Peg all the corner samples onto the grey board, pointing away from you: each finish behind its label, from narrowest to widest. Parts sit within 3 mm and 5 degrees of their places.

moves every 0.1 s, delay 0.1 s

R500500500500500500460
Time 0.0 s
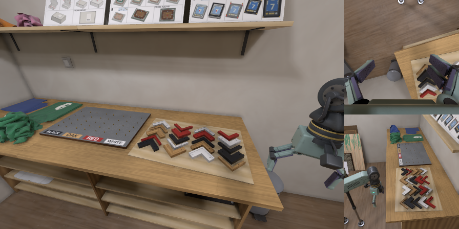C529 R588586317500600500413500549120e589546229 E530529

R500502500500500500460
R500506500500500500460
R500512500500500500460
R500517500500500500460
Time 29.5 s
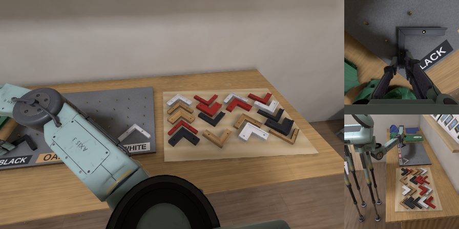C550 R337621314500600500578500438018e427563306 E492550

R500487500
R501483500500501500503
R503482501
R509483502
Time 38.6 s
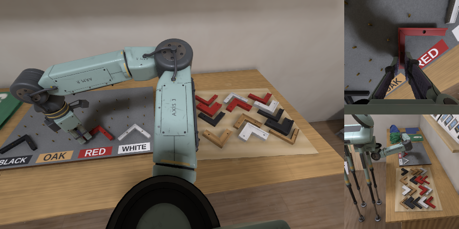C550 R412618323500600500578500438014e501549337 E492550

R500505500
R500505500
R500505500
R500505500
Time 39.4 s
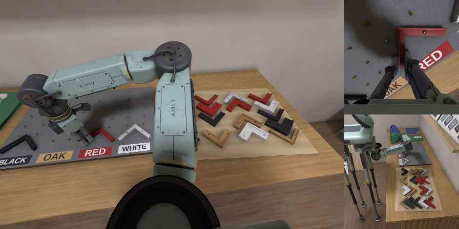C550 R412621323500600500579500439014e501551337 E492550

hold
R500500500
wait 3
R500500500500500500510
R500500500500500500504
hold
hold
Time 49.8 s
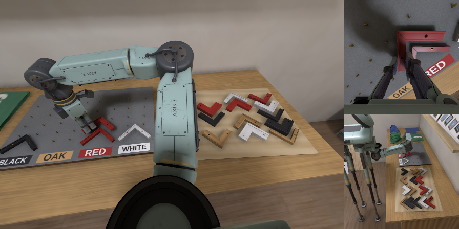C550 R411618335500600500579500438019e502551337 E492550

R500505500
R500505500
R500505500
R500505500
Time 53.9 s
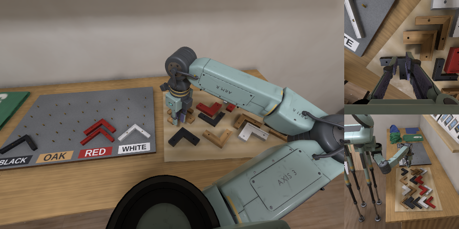C550 R512611338499600500561500579020e582564278 E492550

R566500495500469499500e512494446
R568500494500469499500e509499450
R568500493500469499500e505498455
R568500493500469499500e502497460
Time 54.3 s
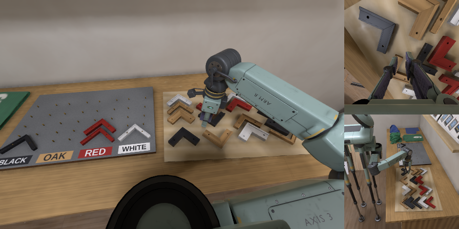C550 R540611336499600500522500598020e586564257 E492550

R568500492500469499500e501501465
R567500491500469499500e500503471
R567501490500468500500e498496474
R567500490500469499500e498497479
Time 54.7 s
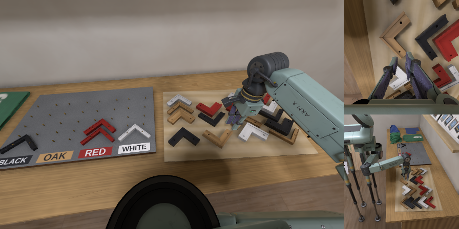C550 R568611332499600500478500598020e586563244 E492550

R565499489500470499500e499503485
R563500489500470499500
R555501490500474499500
R544501492500479499500
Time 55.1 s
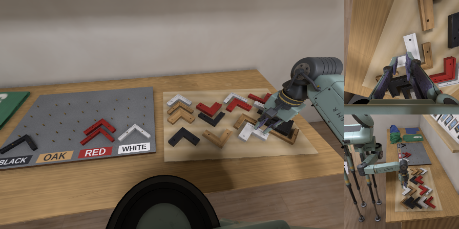C550 R595611328499600500440500580020e586565239 E492550

R532500494500485499500
R518500497500491499500
R508500499500495499500
hold
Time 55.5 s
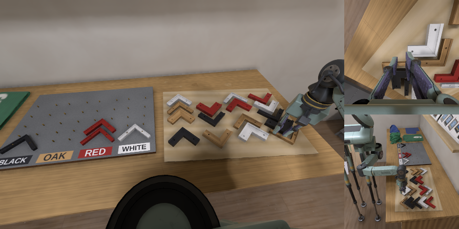C550 R607611325500600500426500567020e586566239 E492550

hold
hold
hold
hold
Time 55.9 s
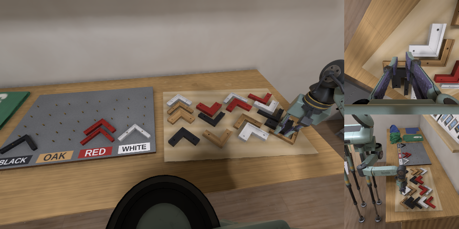C550 R607611325500600500425500566020e586566239 E492550

B501497500
B502489500
B503480500
B504472500
B505466500
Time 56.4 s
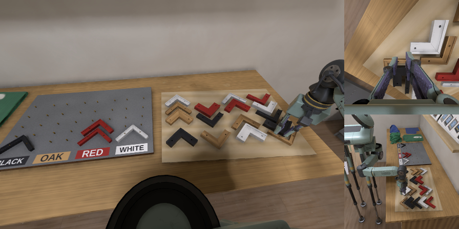C550 R607611325500600500425501566020e588566239 E492550

B506463500
B507462500
B506464500
B505468500
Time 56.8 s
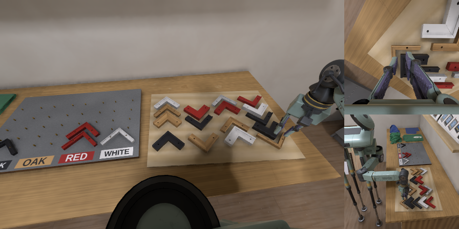C550 R607611325500600500425500566020e588566239 E492550

B504475500
B503484500
hold
R499499500
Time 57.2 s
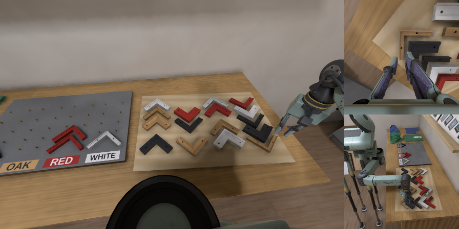C550 R607611325500600499425500566020e586566239 E492550

hold
hold
hold
hold
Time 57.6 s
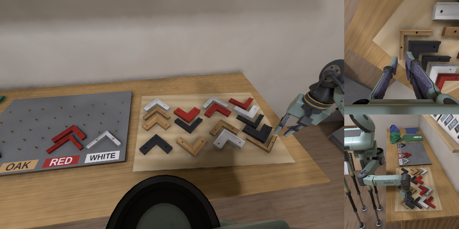C550 R607611325500600500425500566020e586566239 E492550

hold
R500502500
R500505500
R500509500
R501511500
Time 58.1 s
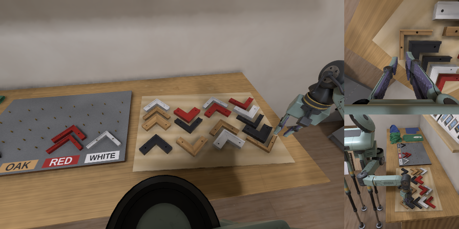C550 R607612325500600500425500566020e586567239 E492550

R501512500
R500512500
R500511500
R500508500
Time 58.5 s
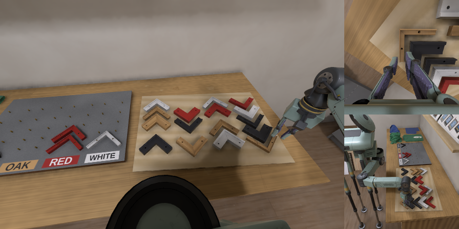C550 R607617325500600500425500566020e586570238 E492550

R500504500
R500502500
hold
hold
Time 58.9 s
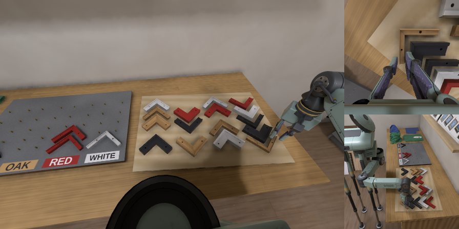C550 R607619325500600500425500566020e586570238 E492550

hold
R500502500
R500505499501501500500
R500509499
R500511499
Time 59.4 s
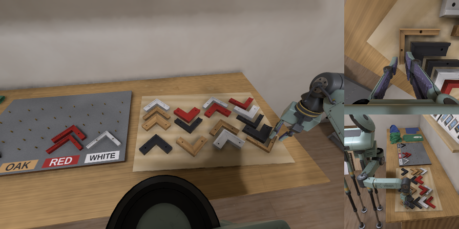C550 R607620325500600500426500567020e586571237 E492550

R500511500
R500509500
R500505500
R500502500500500500488
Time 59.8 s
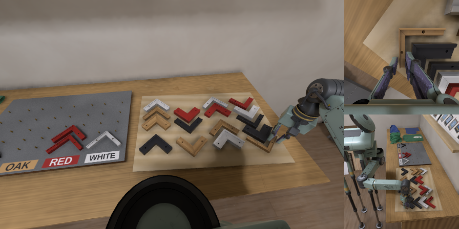C550 R607624325500600500426500567020e586573237 E492550

R500501500
hold
hold
hold
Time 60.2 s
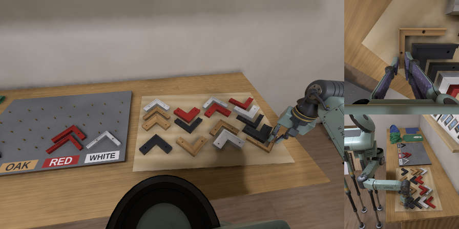C550 R607625325500600500426500567014e586573237 E492550

hold
R500499500
R500495500
R500490500
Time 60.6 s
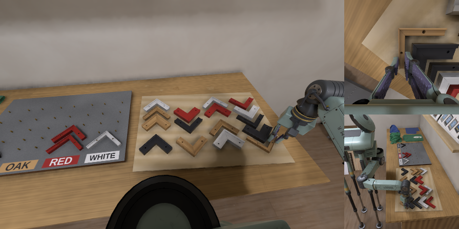C550 R607624325500600500426500567014e586573237 E492550

R500483500
R500478500
R497475501499501500500
R493475502499502500500
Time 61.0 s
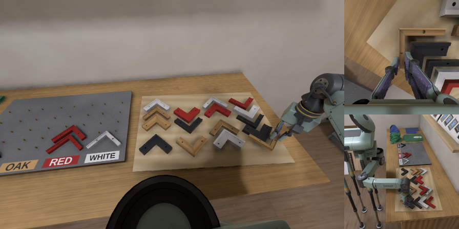C550 R607617325500600500426500567014e586569238 E492550

R482480505500506500500
R470486508500510500500
R455493511500515500500
R445498513500519501500
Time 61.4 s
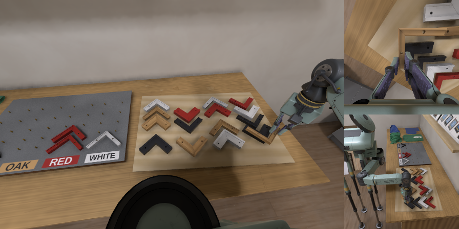C550 R597609328501600500434501575014e586564240 E492550

R438500513500521501500
R435500513500522501500
R433500513500522501500
R433500512500523501500
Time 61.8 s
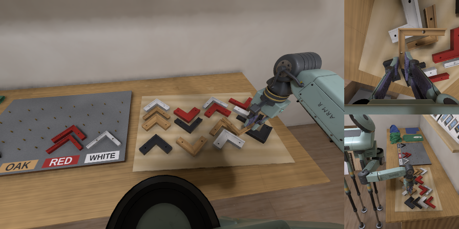C550 R572609333501600500459500591014e586560246 E492550

R434500511500523501500
R433500510500522501500
R433500508500522501500
R431500507500523501500
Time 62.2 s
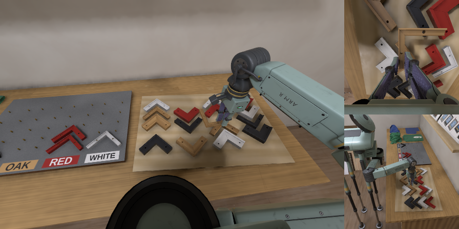C550 R544609337501600500489500599014e584554259 E492550

R431500506501523501500
R431500506501523501500
R433500504500523501500e484495550
R433500503500523501500e481500554
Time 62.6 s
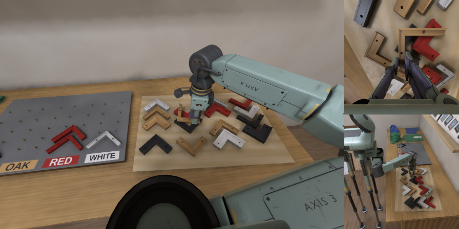C550 R516609339501600500522500598014e578547278 E492550

R432500502500523501500e477505557
R432500500500523501500e470500556
R433500499500522501500e466505556
R432500498500523501500e459498553
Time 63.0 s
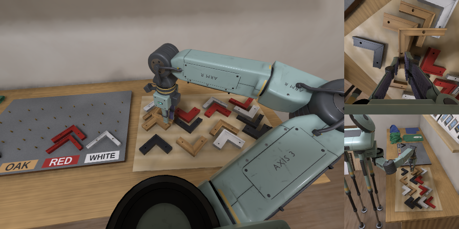C550 R488609340501600500552500585014e566548301 E492550

R432500497500523501500e454501551
R432499496501523500500e450500547
R432500494501523500500e446502544
R432500493500523501500e442505540
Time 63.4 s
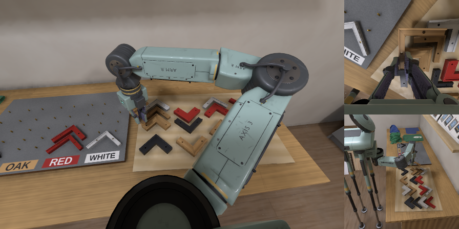C550 R459609338501600500577499564014e544547322 E492550

R434500492500522501500e442500531
R435500491500522501500e438498525
R433500490501523501500e436505523
R433500489501523501500e436506518
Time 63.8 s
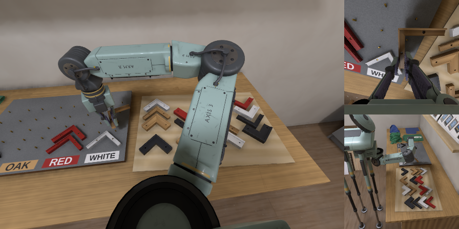C550 R432609334501600499593500537014e518548334 E492550

R435500488500523501500e435498509
R434499486500523501500e434495503
R434500485501523501500e435496498
R434500484501523501500
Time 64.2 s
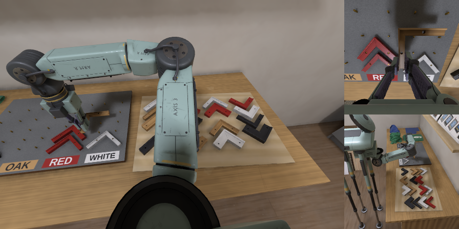C550 R404609329501600499600499506014e491548336 E492550

R435500483501523501500
R434499481500523501500
R435500480500523501500
R437501480501522501500
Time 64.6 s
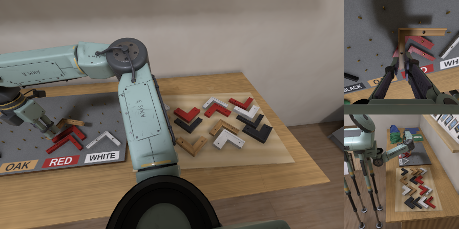C550 R377609321501600499596499473014e464548329 E492550

R440502480501522501500
R444504480501520501500
R454508484500517501500
R466511488501513501500
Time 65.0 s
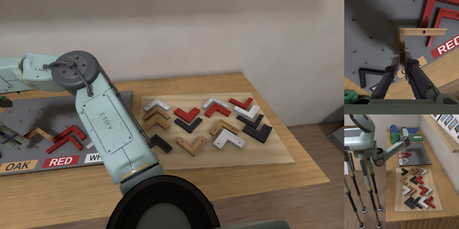C550 R353611312501600499584499446014e441551316 E492550

R481512495501508501500
R491511498
R497509501
R499507501
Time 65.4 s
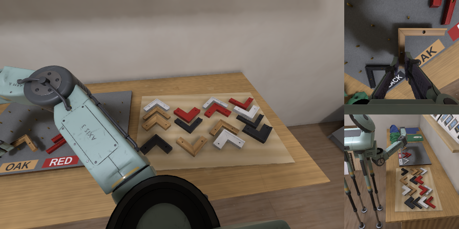C550 R345615309500600500579500439014e436554313 E492550

R500505501
hold
R501501501500501500500
hold
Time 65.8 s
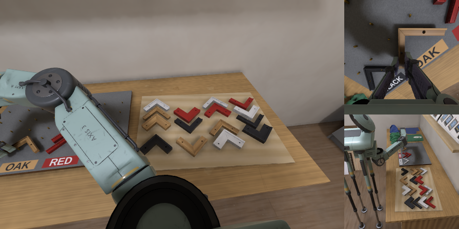C550 R345617309500600500579500438014e436555313 E492550

hold
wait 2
R500502500
R500504499
R500505499
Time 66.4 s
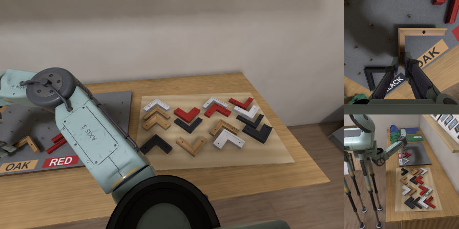C550 R345618309500600500578500438014e436555313 E492550

R500505500
R500505500
R500506500
R500505500
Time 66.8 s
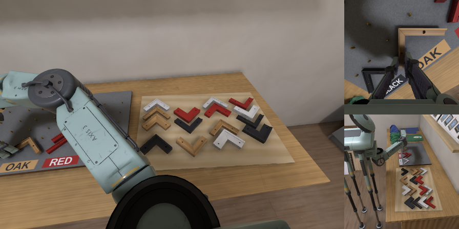C550 R345620309500600500578500438014e436556314 E492550

R500505501
R500504501
R500503500
hold
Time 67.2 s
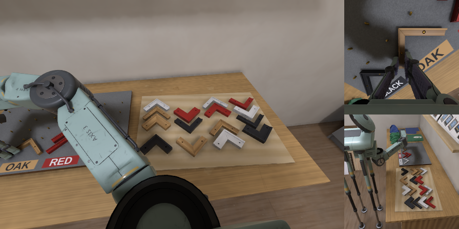C550 R345621309500600500578500438014e436557314 E492550

hold
R500500500
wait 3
R500500500500500500510
R500500500500500500504
hold
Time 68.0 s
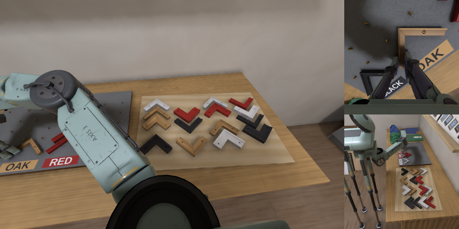C550 R345621309500600500578500438018e436557314 E492550

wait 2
R500497500
R500493500
R500487500
R501483500500499500512
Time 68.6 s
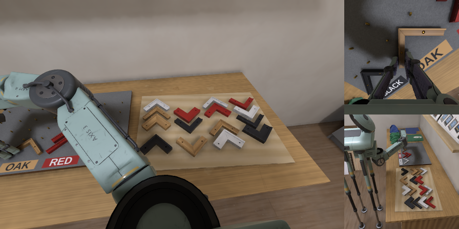C550 R345619309500600500578500438018e436556314 E492550

R503481501
R510483503500497500500
R522487506500493499500
R534491510500488500500
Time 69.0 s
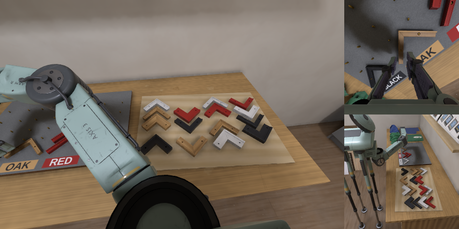C550 R348612310500600500580501441030e440551316 E492550

R547496514499484500500
R557499517499480500500
R563500518500478499500
R565500518500477499500e563502528
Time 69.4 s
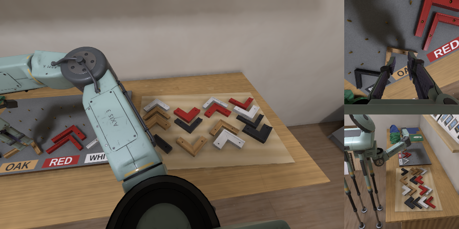C550 R368611316499600500592501462030e462547328 E492550

R566500519499478499500e563512526
R565501519499478499500e563512520
R565501519500477499500e564508513
R565500519500477499500
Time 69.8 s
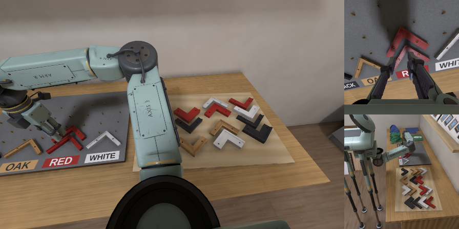C550 R395611323499600500600501493030e489550336 E492550

R565500519499477499500
R565500519499478499500
R566501519500477499500
R565500519500477499500
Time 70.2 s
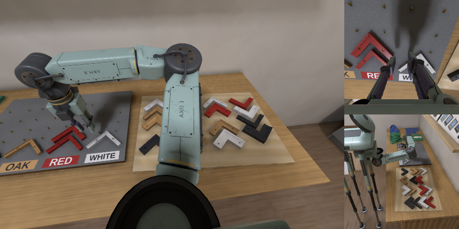C550 R422610331499600500597501525030e517553336 E492550

R565500520500478499500e562506481
R566500520499478499500
R566500519500477499500
R564500519500477499500
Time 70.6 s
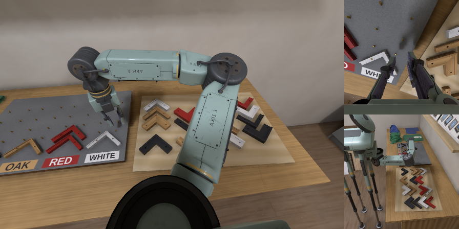C550 R449610339499600500584500555030e542557326 E492550

R565501519500477499500
R566501519500478499500
R564500518500478499500e541510464
R566500519500477499500e538506461
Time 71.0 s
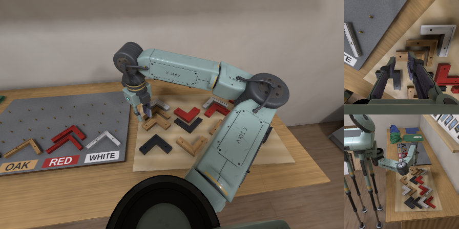C550 R476610346500600500562500578030e562563312 E492550

R566500519500477500500e532495459
R565500519500477500500e527495461
R564500519500477499500e521502468
R563500519500478499500e517501471
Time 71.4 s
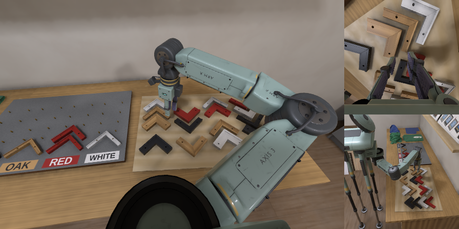C550 R503610354499600500533500594030e574564296 E492550

R564500519500478499500e514495472
R565500518501477499500e511497476
R564500518501477499500
R565500519500477500500
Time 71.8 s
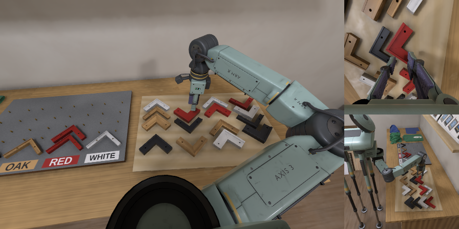C550 R530610362500600500502500600030e579564286 E492550

R564500519500477499500
R565500519501477499500
R565500519501477499500
R564501519501477499500
